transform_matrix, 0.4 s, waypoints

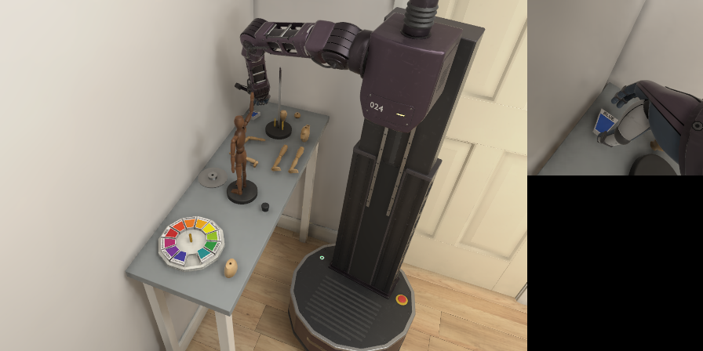R -154 -605 52, 7 -26 -96, -97 -25 0, 54, tips 13 6 105, 20 72 105, 6 73 106, -8 34 55, -18 33 50. Base. Camera 1014 234 1042, -60 -41 -69, -56 83 0
matrix: 0.242 -0.968 0.069 -0.154 -0.931 -0.251 -0.265 -0.605 0.273 0.000 -0.962 0.052; gripper: 0.054; thumb: 0.013 0.006 0.105; index: 0.020 0.072 0.105; middle: 0.006 0.073 0.106; ring: -0.008 0.034 0.055; little: -0.018 0.033 0.050
base: 0.000 0.000 0.000

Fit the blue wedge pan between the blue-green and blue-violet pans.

matrix: 0.242 -0.968 0.069 -0.157 -0.931 -0.251 -0.264 -0.605 0.273 0.000 -0.962 0.028; middle: 0.005 0.073 0.106; ring: -0.009 0.034 0.055; little: -0.017 0.033 0.050
